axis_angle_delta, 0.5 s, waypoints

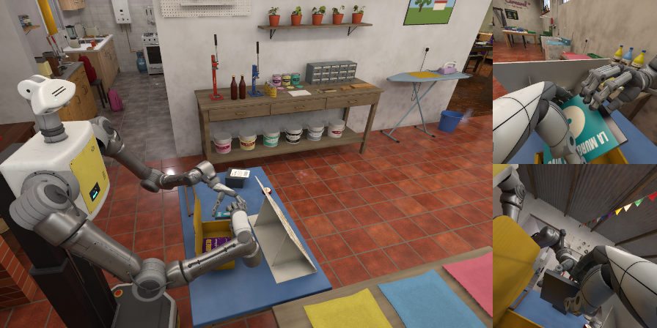R 612 -8 1004, -21 80 -55, 2 57 82, 44, tips 14 21 134, 25 80 135, 6 81 135, -12 82 131. L 612 36 975, -3 -65 -76, -100 3 2, 104, tips 8 18 129, 25 -119 131, 7 -119 132, -11 -120 127. Base. Camera 570 -867 1821, 11 83 -54, 99 -13 0

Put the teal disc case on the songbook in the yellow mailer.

right position: 0.0 0.0 0.0; gripper: 2.6; thumb: 0.2 0.9 0.0; index: 0.0 -1.0 0.0; middle: 0.0 -0.8 0.0; ring: 0.0 -0.8 0.0
left position: 0.0 0.0 0.0; gripper: 10.4; thumb: -0.1 -0.8 0.2; index: 0.0 0.7 0.2; middle: 0.0 0.3 0.0; ring: 0.0 0.0 0.0
base: 0.0 0.0 0.0
